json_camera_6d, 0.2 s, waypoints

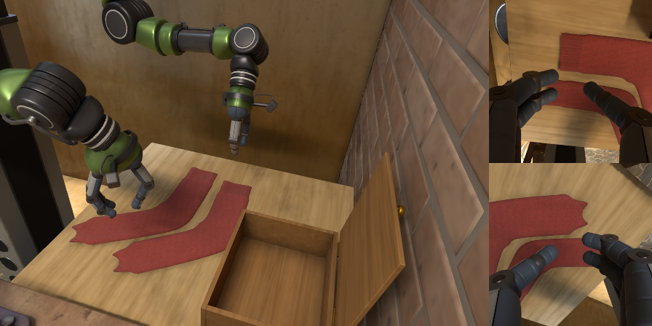R -228 78 629, -8 82 57, -93 15 -34, 27, tips 0 -23 145, 12 21 146, -12 21 146. L -18 -47 837, -7 82 57, -20 55 -81, 28, tips 0 23 146, 12 -21 147, -12 -21 147. Base. Camera 1387, 7 -82 -57
{"right": {"position": [-0.228, 0.078, 0.629], "rotation": [0.361, 0.557, -0.748, -0.929, 0.150, -0.338], "gripper": 0.027, "thumb": [0.000, -0.023, 0.145], "index": [0.012, 0.021, 0.146], "middle": [-0.012, 0.021, 0.146]}, "left": {"position": [-0.018, -0.047, 0.837], "rotation": [0.977, 0.174, -0.123, -0.199, 0.548, -0.812], "gripper": 0.028, "thumb": [0.000, 0.023, 0.146], "index": [0.012, -0.021, 0.147], "middle": [-0.012, -0.021, 0.147]}, "base": [0.000, 0.000, 0.000]}

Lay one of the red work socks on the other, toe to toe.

{"right": {"position": [-0.230, 0.100, 0.645], "rotation": [0.362, 0.558, -0.747, -0.929, 0.150, -0.338], "gripper": 0.028, "thumb": [0.000, -0.023, 0.145], "index": [0.012, 0.022, 0.146], "middle": [-0.012, 0.022, 0.146]}, "left": {"position": [-0.020, -0.025, 0.851], "rotation": [0.977, 0.174, -0.122, -0.199, 0.548, -0.812], "gripper": 0.028, "thumb": [0.000, 0.024, 0.146], "index": [0.012, -0.022, 0.146], "middle": [-0.012, -0.022, 0.146]}, "base": [0.000, 0.000, 0.000]}
